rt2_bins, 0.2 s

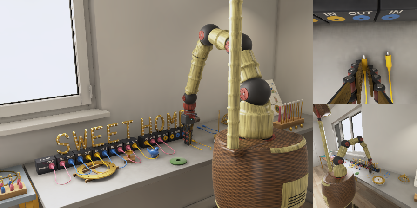R 585 -71 20, 6 1 -100, 1 -100 -1, 10. Base. Camera -816 1037 671, 82 -52 -22, -54 -84 -3

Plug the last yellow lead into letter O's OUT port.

0 130 131 141 128 128 128 254 128 128 128
